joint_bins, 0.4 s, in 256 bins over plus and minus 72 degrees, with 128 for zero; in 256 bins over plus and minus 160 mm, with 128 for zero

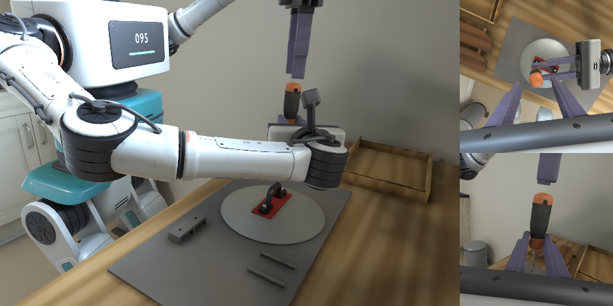R joints 72 24 -79 56 -18 78 -96, 502 31 221, -35 94 -6, 94 35 0, 27. L joints 123 7 -102 61 123 -99 73, 500 32 332, 0 0 -100, 34 -94 0, 60. Torso joints 320. Base. Camera 600 -634 416, -31 87 -39, 94 35 3

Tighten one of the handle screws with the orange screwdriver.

128 128 128 128 128 128 128 0 125 131 128 133 127 132 130 119 128 128 128 128
